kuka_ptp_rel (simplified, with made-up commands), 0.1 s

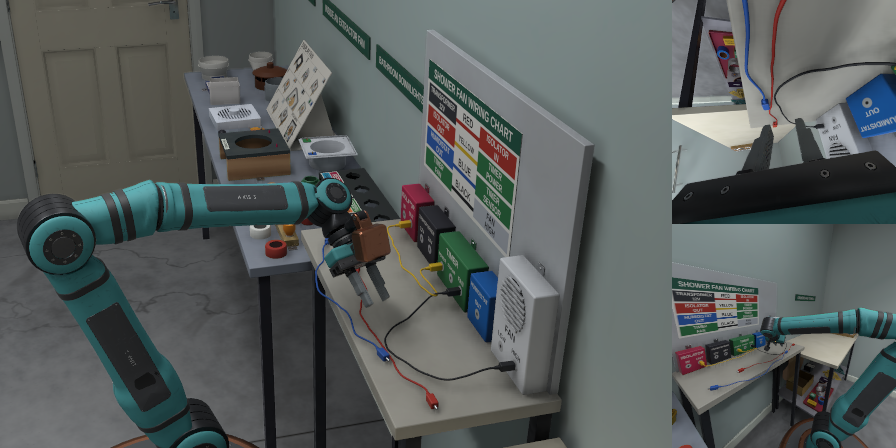R joints -19 -25 126 -49 76 93, 457 -41 89, 34 -67 -66, 89 45 1, 32. Camera 137 -1502 1019, 14 88 -46, 99 -16 0

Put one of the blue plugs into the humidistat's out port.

PTP_REL {A1 0.12, A2 -0.02, A3 -0.12, A4 0.22, A5 1.05, A6 0.79}
